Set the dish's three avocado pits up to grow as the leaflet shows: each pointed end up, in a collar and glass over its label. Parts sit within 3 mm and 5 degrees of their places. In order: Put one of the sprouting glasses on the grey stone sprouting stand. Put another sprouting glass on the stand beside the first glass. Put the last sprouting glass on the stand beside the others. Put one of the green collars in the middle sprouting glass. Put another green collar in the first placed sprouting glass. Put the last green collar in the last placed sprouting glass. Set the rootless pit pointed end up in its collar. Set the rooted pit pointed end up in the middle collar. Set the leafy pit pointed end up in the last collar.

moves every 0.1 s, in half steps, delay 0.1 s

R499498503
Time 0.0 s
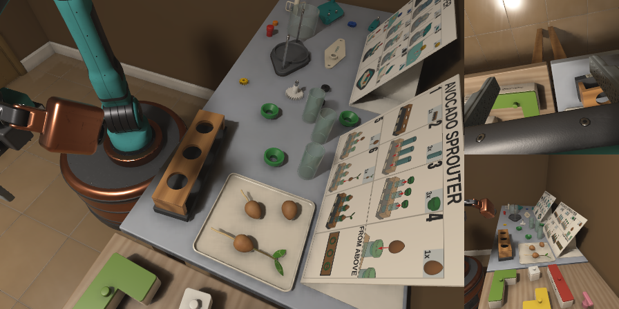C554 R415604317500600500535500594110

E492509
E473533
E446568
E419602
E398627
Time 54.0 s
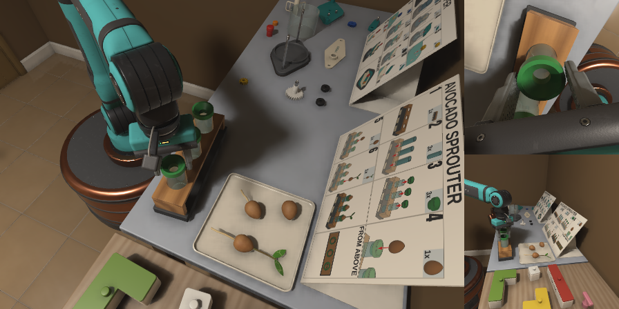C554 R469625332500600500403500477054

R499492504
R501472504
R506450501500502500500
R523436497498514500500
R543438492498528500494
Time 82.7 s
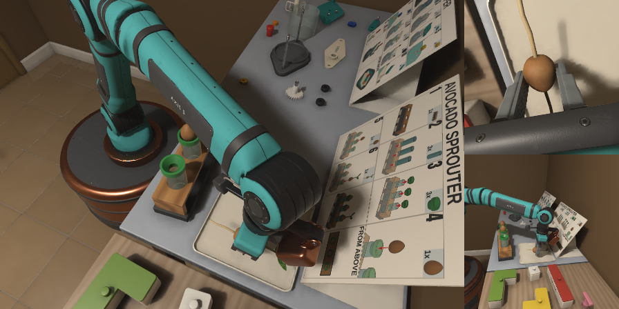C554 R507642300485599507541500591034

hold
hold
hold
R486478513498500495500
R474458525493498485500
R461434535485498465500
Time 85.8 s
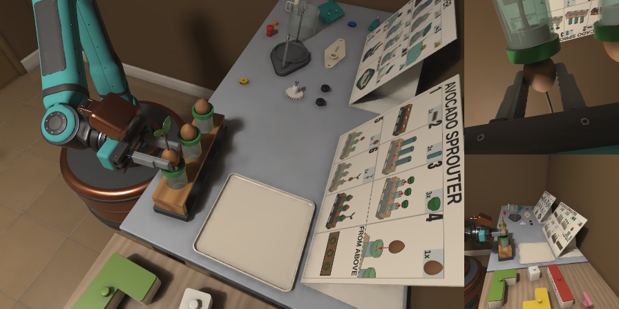C554 R472613331595501470530500595034

hold
R499510503
R499520503
R499526503
R499522503
hold
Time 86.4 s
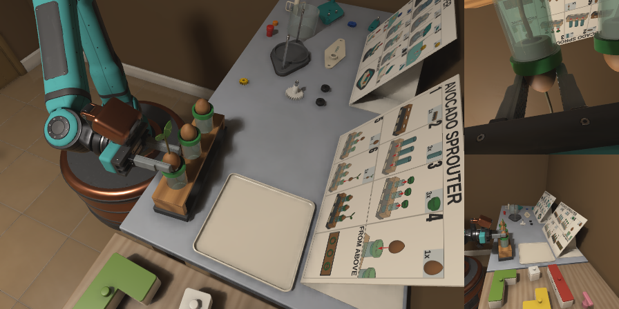C554 R472617331595501470530500595034

hold
R499500503501500502500
hold
hold
hold
R499500503500500500524
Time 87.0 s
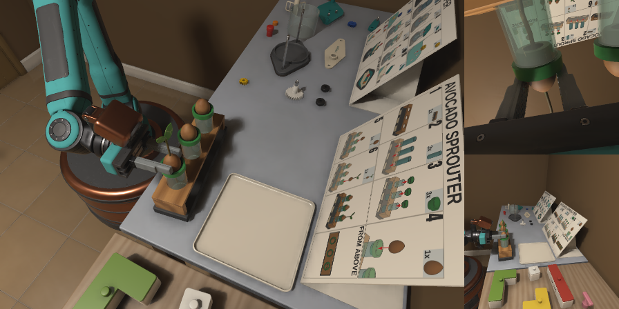C554 R472618331595502470530500595034

hold
hold
hold
R487496506
R468492512
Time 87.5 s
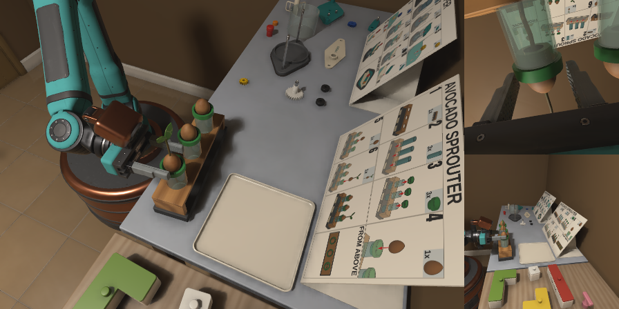C554 R472618331595502470530500595058

R440488521
R415484529
R400484534
R394484536
R401484533500500500532
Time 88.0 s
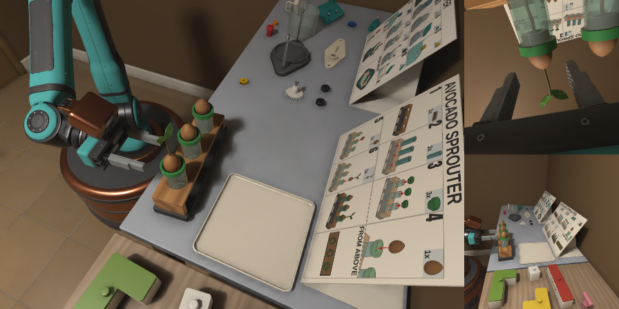C554 R458616335595502470530500595058

R417486529
R442490521
hold
hold
hold
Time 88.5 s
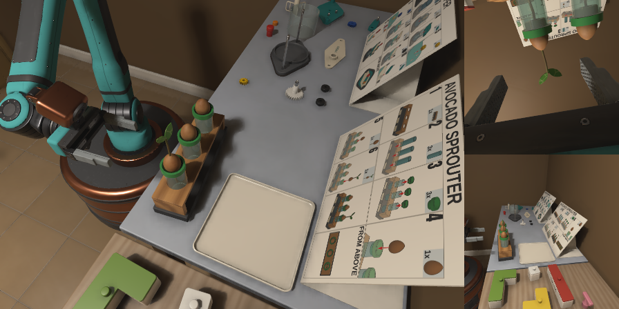C554 R445614340595502470530500595090

hold
hold
hold
hold
hold
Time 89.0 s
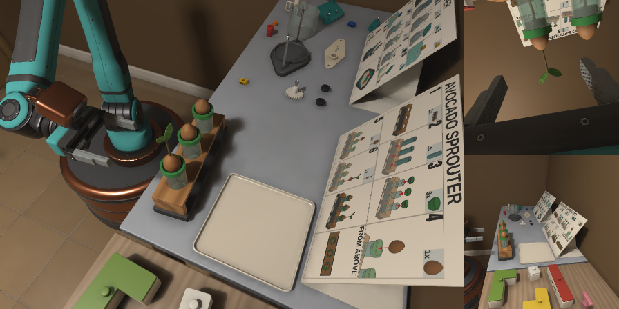C554 R445614340595502470530500595090

hold
hold
hold
hold
hold
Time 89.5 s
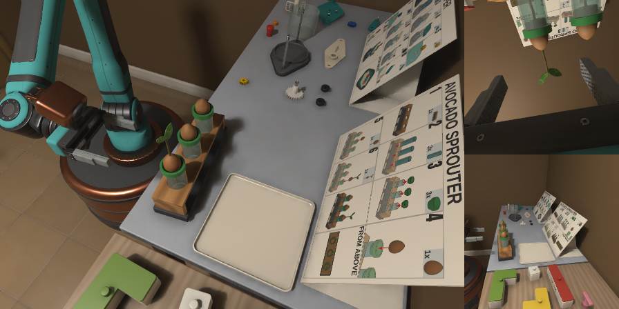C554 R445614340595502470530500595090

done
